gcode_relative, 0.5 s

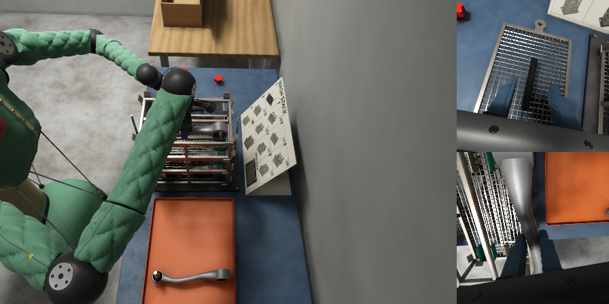R 735 -100 391, -1 0 -100, 10 -99 0, 19. L 722 279 119, 67 1 -75, 2 -100 0, 45. Base. Camera 784 -694 1221, 9 53 -85, 100 -8 5

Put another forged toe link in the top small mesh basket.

T1 G91 G1 X0.8 Y49.0 Z-9.0 A0.0 B0.0 C0.0 S0.0
T2 G91 G1 X-0.1 Y0.1 Z0.0
